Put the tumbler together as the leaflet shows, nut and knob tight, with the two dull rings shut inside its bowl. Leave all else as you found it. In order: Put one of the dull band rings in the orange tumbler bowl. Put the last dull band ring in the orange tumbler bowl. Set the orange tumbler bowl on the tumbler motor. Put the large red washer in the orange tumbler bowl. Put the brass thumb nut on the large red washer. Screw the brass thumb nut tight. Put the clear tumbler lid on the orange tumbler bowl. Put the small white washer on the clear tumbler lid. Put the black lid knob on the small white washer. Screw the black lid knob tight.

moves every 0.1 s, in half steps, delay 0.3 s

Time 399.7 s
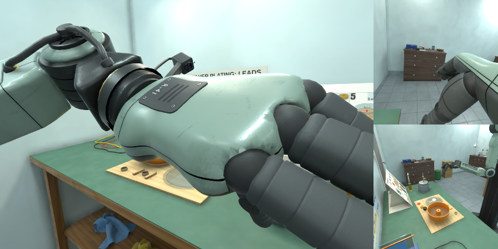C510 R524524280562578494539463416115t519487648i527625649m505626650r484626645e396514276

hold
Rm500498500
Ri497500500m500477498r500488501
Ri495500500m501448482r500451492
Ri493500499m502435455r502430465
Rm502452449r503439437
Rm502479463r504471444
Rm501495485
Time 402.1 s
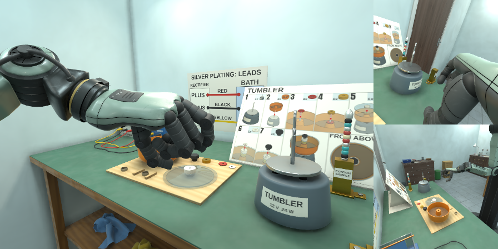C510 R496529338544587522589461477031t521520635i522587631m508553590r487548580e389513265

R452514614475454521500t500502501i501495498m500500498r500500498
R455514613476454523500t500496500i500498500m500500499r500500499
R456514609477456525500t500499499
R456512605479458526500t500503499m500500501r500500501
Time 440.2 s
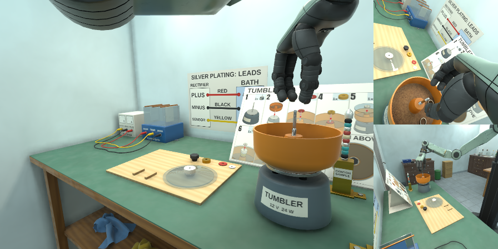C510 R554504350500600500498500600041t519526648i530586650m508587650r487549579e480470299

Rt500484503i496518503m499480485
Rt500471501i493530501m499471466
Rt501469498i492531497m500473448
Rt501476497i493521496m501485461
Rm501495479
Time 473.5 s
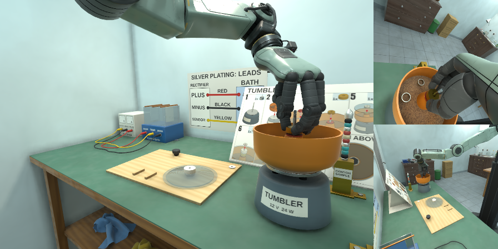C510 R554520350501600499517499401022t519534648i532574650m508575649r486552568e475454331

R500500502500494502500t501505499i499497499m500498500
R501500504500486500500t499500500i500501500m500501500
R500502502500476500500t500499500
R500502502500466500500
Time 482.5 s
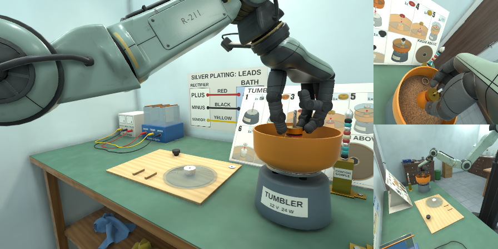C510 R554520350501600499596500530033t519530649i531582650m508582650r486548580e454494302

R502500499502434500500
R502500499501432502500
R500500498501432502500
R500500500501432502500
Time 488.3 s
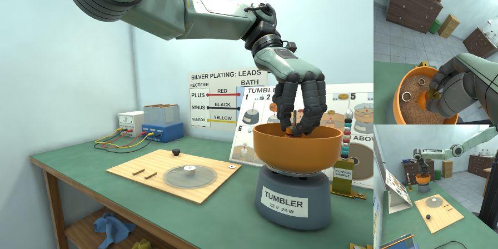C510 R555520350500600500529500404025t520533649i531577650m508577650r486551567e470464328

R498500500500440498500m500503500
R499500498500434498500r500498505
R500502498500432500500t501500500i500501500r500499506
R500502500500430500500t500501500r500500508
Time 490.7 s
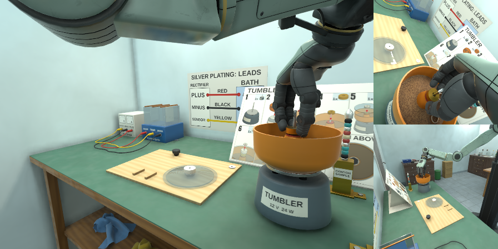C510 R555520350500600500498500600033t519530648i531582650m508582650r486548579e478473298

hold
hold
hold
Rt500502500i500497500m500497500
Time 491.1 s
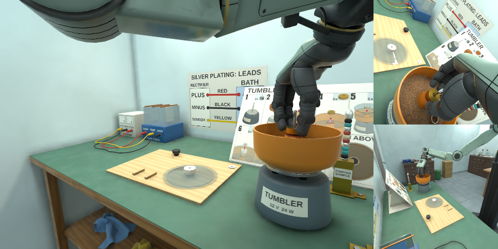C510 R554520350500600500498500600033t519530648i531582650m508582650r486548579e478473298

Rt500504500i500495500m500495500
Rm500495500
Rt500504500i500495500m500495500
Rt500503500i500495500m500499500
Rt500501500i500499500
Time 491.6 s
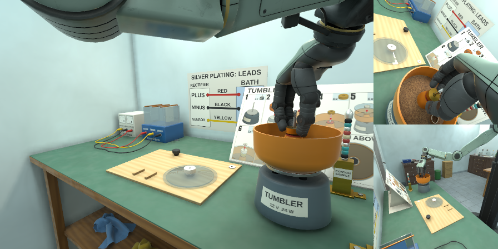C510 R554520350500600500498500600027t519533648i531578650m508579650r486548579e478473298

Rt501505499i499498499m500497499r500501499
Rt501510497i499496498m500494497r500500496
R500500500500510500500t501508498i499497499m500495498
R500500500500536500500t501508498i499495499m500494498r500500496
R500500500500558500500r500500497
R498500500500568500500t500509498r500500497
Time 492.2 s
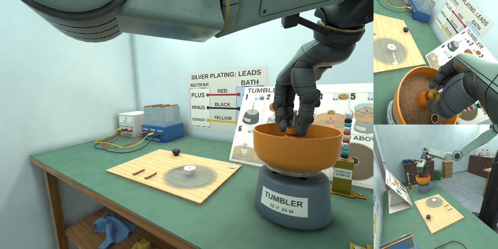C510 R554520350500600500499500600023t520535648i531576650m508577650r486548577e477474298

R498500500500570500500t500510497i499494498r500501497
R500500500500572498500t501512497m500493498r500501497
R500500500500572498500r500501497
R498500500498570500500r500501497
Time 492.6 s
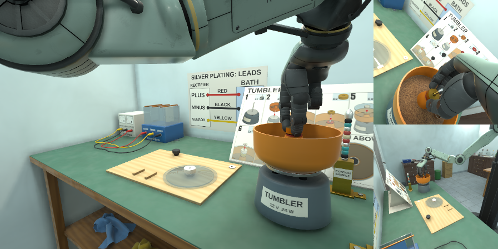C510 R554520350499600500542500591022t519535648i531576650m508577650r486548573e465487297

R498500500498568500500
R500500500500568500500
R500500500500570500500m499493497r500502498
R500500500498570500500
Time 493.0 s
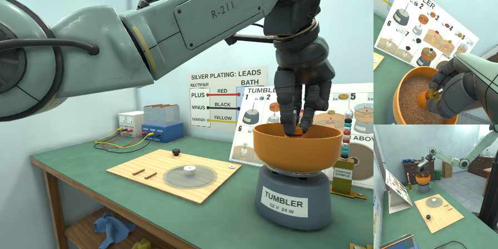C510 R554520350500600500584500555022t520535648i531576650m509576650r486550569e456493300

R500500502498570500500
R500500502498572500500
R500500500498574501500
R500500500498574501500
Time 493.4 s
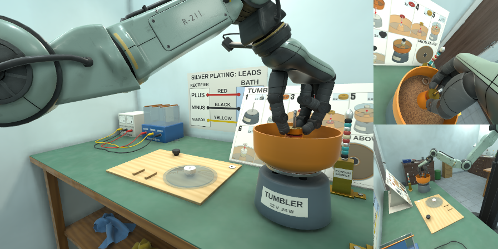C510 R554520350500600501600500504022t520535648i531576650m508576650r486552567e453493307

R500500500498574500500
R500500500500572500500
R500500500500570500500
R500500500500564502500
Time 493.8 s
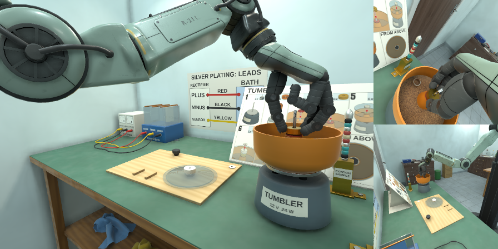C510 R554520350500600500586500449022t520535648i531576650m508575650r486552567e458485317

R500500500500556502500t499512497m500495498
R502500500500548500500
R500500500500540500500
R500500500500532502500
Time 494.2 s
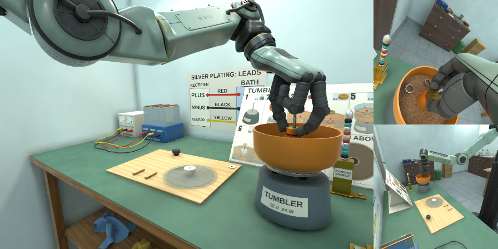C510 R554520350500600501549500413022t520535648i531576650m508575650r486552567e467471326

R500500500500530502500
R500500500500520500500
R498500500500508500500
hold
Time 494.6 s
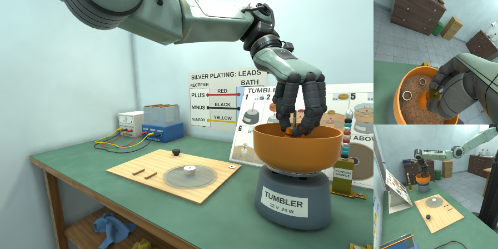C510 R555520350500600500522500402022t519535648i531575650m508576650r486552567e474456331

hold
R500500500500496500500t501508498i500496499m500496498
R500500500500494500500t500502500i500499500m500499500
R500500500500486500500t500499500i500501500m500501500
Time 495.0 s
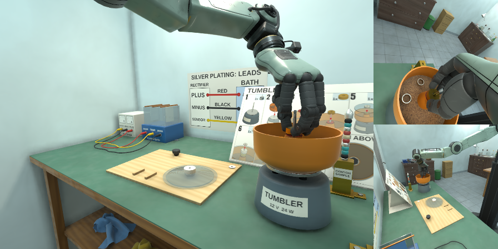C510 R554520350500600500515500401022t519535648i531575650m508576650r486552567e475453331

R500500500500476500500
R500500500500466500500t500499500i500501500m500501500
R498500500500458500500t500499500i500501500m500501500
R498500500500454500500t500497500i500504500m500504500
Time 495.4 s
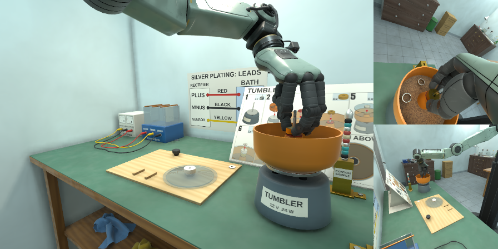C510 R554520350500600500523500403024t519534648i531576650m508577650r486552567e472461329

R498500500500448500500i500503500
R500500498500440498500
R500502498500434498500i500502500m500502500r500498505
R500500500500432500500r500496508
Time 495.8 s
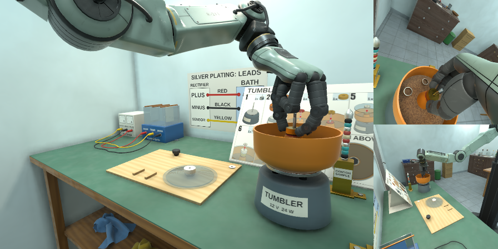C510 R554520350500600500554500416029t519532648i531579650m508580650r486552567e464476324

R500500500500432500500r500497509
R500500498500430498500t501500500r500499507
R500502498502430499500r500500505
R500500498502432500500
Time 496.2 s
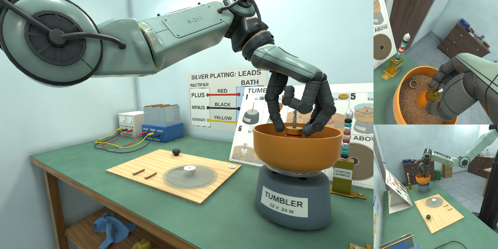C510 R554520350500600500588500453032t519530648i531581650m508582650r486549573e456488314

R500500498502434500500
R500502500502436500500r500500501
R500502500502436500500
R500500498502436500500
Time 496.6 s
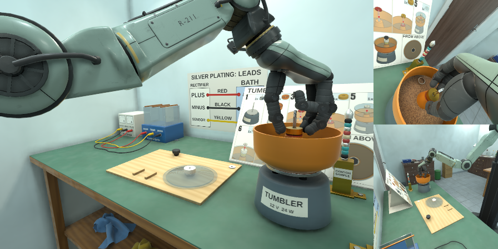C510 R554520350500600499600500505033t519530648i531582650m508582650r486548579e453494306

R502500499502436500500
R502500500501436502500
R502500500501434502500
R502500499501432502500
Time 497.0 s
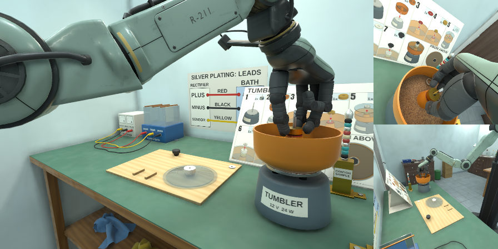C510 R554520350501600499585500552033t520530648i531582650m508582650r486548580e457493300

R500500498501434502500
R500498500501434502500
R500498500501432502500
R500498500501436502500
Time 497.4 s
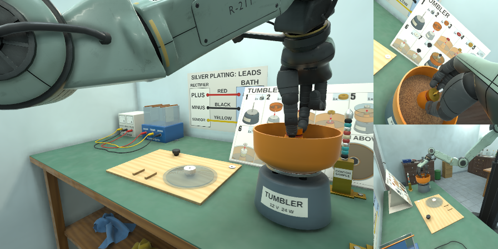C510 R554520350501600499549500587033t520530648i531582650m508582650r486548580e466486297

R500498500501460502500
R500498498
hold
hold
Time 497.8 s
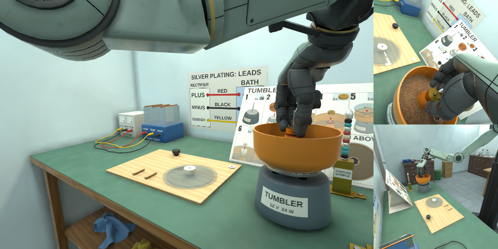C510 R554520350500600500502500600033t520530648i531582650m508582650r486548580e477474298

Ri500499500m500499500
Rt500504500i500496500m500495500
hold
Ri500496500m500495500
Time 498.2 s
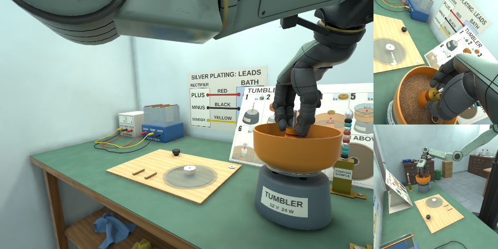C510 R554520350500600501500499600033t520530648i531582650m508582650r486548580e477474298

Rt500503500i500495500m500495500
Rt500503500i499500500m501500500
Rt500501500i499499500m500499499
Rt500505499i499498499m500497498r500500498
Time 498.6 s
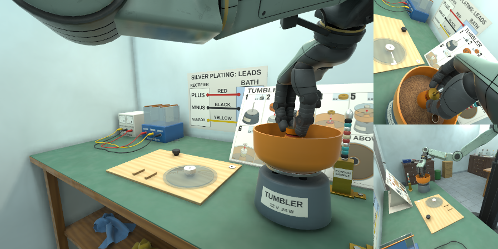C510 R554520350500600501501499600024t520534649i531577650m508577650r486548580e477474298

Rt501510497i499494498m499494497r500500496
Rt501511497i499493498m500493498
R500500500500502500500t501509498i500494499r500500496
R500500500498526500500t500507498i500496499m500495499r500500497
R500500500498552500500r500500497
R498500500500566498500t501508498i499496499r500501497
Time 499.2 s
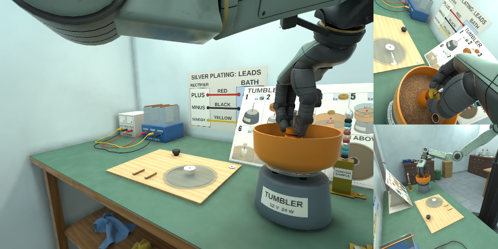C510 R554520350500600501501499600022t520536648i530577650m508577649r486548576e477474298

R498500500500572498500t501509498i499495499m500495498r500501497
R500500500500572500500t502511498i499494499m500494498r500501497
R500500500500570500500r500501497
R498500501498570500500t502511497r500501497
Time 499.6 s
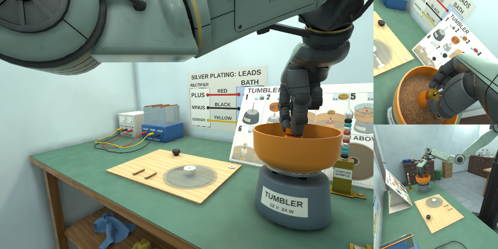C510 R554520350500600500540500591022t519536648i531577650m508576650r486549572e466487297

R498502501498570500500r500501498
R500502500498568500500r500502498
R500500500498568500500
R500500502498568500500
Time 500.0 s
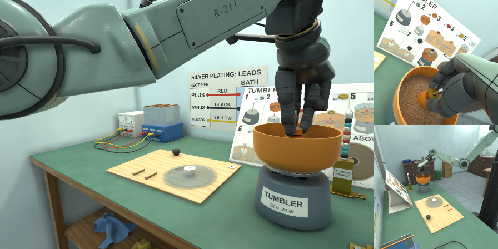C510 R554520350499600500582500557021t519536648i531576650m508576650r486550568e456493300

R500502502498570500500
R500500502498570500500
R500500502498572500500
R500502500500574500500
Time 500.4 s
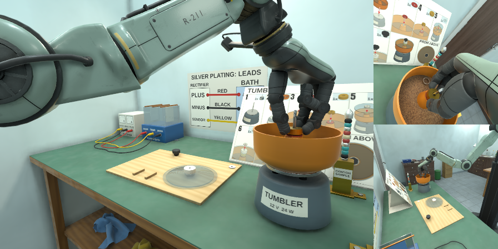C510 R554520350500600501600500507021t519536648i531576650m508576650r486552567e453493307

R500502500500574500500
R500500500498572501500
R500500502498572501500
R500500500500566502500
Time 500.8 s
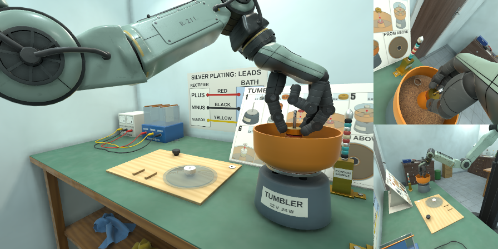C510 R554520350501600501588500452021t519536648i531576650m508576650r486552567e457486316

R500500500500556502500
R500500500500550500500
R500500500500542500500
R500500500500534502500
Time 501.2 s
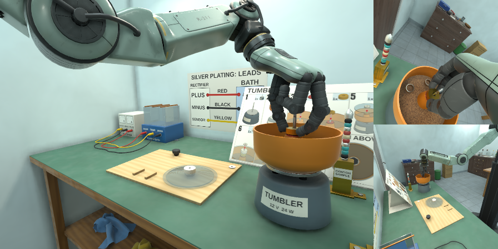C510 R554520350500600500552500415021t519535648i531576650m508576650r486552567e466472325

R502500500500530502500
R500500500500524500500t502507499i499497499m500497499
hold
hold
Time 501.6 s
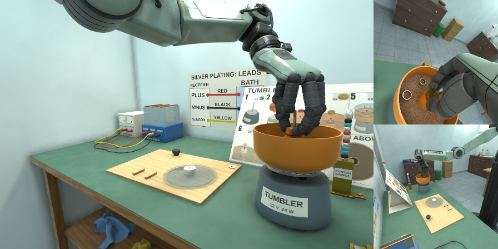C510 R554520350500600499523499403021t519535648i531576650m508576650r486552567e474457331

Rt502508498
hold
Rt501504499i500498499m500498499
R500500500500498500500t500501500i500499500m500499500
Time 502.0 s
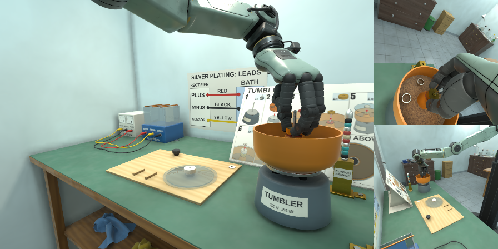C510 R554520350500600500516500401022t520535648i531576650m508576650r486552567e475453331

R500500500500492500500t500499500i500501500m500501500
R500500500500482500500t500499500
R500502500500472500500t500499500i500501500m500501500
R500502500500462500500t500499500i500501500m500501500
R500500500500458500500t500496500i500504500m500505500
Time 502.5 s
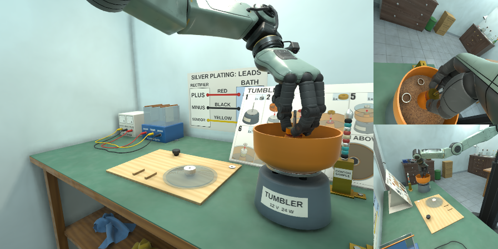C510 R554520350500600500520500402024t520534649i531577650m508577650r486552567e473459330

R498500500500452500500t500495500
R500500500500444500500t500497500i500504500r500499502
R500500498500438500500t499500500r500498506
R500500498502432499500t500501500i500501500r500499507
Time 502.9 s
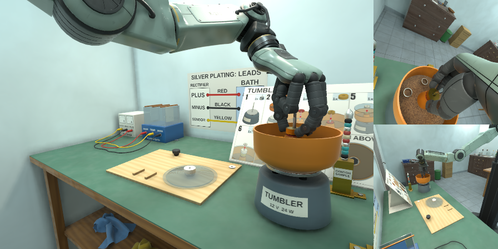C510 R554520351500600500548500412030t520531649i531580650m508580650r486552567e465474325

R499502498502430499500r500499506
R499502498500430500500r500499506
R500500500500432500500r500498505
R500500500500432500500r500498504
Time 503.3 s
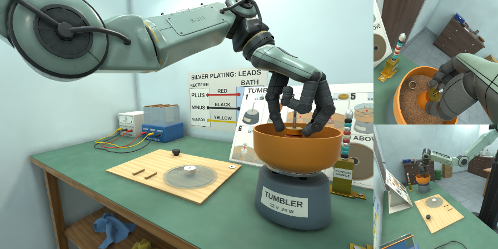C510 R554520350500600500584500446034t519530649i531583650m508582650r486551573e457487315

R500500500502432500500
R500500498502434500500r500500501
R500502498502436500500
R502502499502436500500
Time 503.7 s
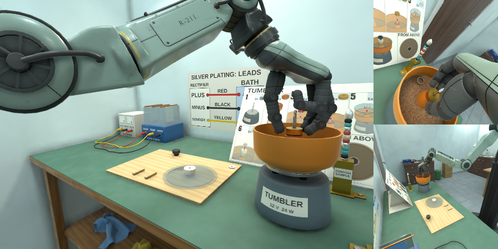C510 R554520350500600499600500497034t519530649i531583650m508582650r486548579e453493307

R502500499502436500500
R502500500504436501500
R502500500503436503500
R500500498501434502500
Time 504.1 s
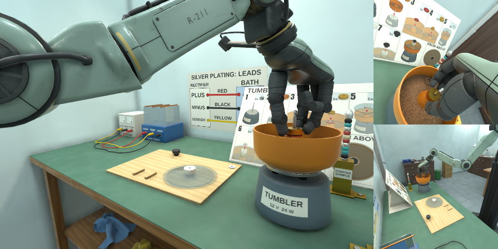C510 R554520350500600499589500546034t519530649i531583650m508582650r486548579e456493301

R500500498501432502500
R502500500501432502500
R502498500501434502500
R500498498501434502500
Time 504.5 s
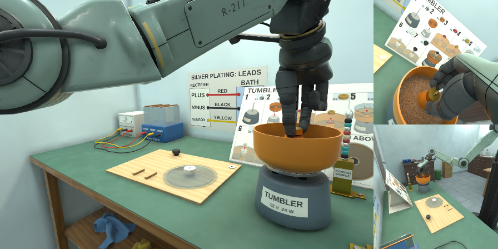C510 R554521350501600499555500584034t519530649i531583650m508582650r486549579e465487297

R500498500501444502500
R500498500500472500500
R500498500500494500500
R498500500
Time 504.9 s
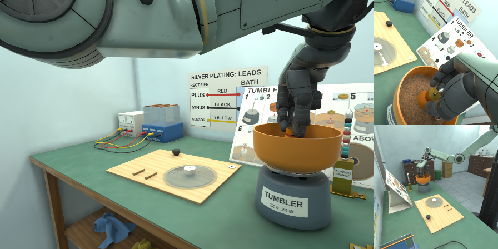C510 R554520350500600500507500600034t519530649i531583650m508582650r486549580e476475298

hold
Rt500503500i499497500m500497500
Rt500505500i499494500m500494500
Ri500494500
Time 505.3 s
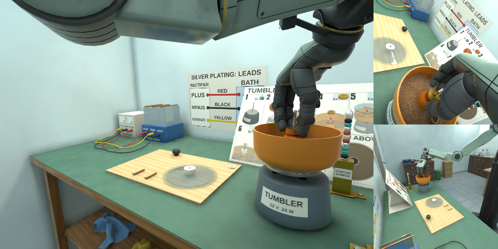C510 R554520350500600500500500600034t519530649i531583650m508582650r486549580e477474298

Rt500504500i500494500m500494500
Rt500499500i500494500m500494500
Rt500502499i500498499m500498499
Rt501507498i499497499m500497498r500500498
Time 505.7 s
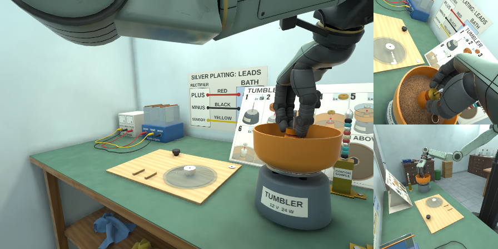C510 R554520350500600500500500600025t519534649i531577650m508577650r486549580e477474298

Rt501513497i499496498m500496497r500500496
R499500498500510500500t501513497m500495498
R500500500500536500500t501513497i499494498m499494498r500500496
R500500500500558500500r500500497
